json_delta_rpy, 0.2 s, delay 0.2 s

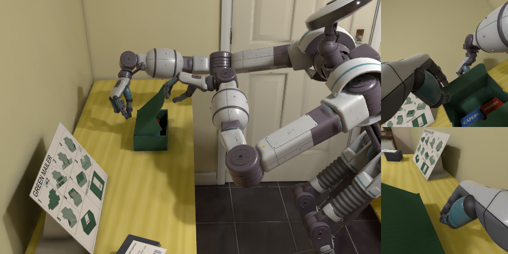R 943 -240 904, -27 31 -91, 74 67 0, 0, tips 21 50 153, 26 66 155, 9 55 85. L 736 -153 1033, 66 -9 -75, -74 14 -66, 16, tips 22 -38 152, 29 -74 154, 6 -75 154. Base. Camera 765 1513 1902, -5 -85 -52, -100 7 -1

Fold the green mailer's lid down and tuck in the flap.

{"right": {"position": {"x": -3.2, "y": 9.5, "z": -14.1}}, "left": {"position": {"x": 2.3, "y": -14.5, "z": 7.0}, "rotation": {"roll": -0.3, "pitch": -1.0, "yaw": 1.8}, "grip": 0.08, "thumb": {"thumb_x": 0.8, "thumb_y": -7.1, "thumb_z": -2.3}, "index": {"index_x": 0.0, "index_y": 4.7, "index_z": -1.7}, "middle": {"middle_x": 0.0, "middle_y": 2.4, "middle_z": -0.7}}}
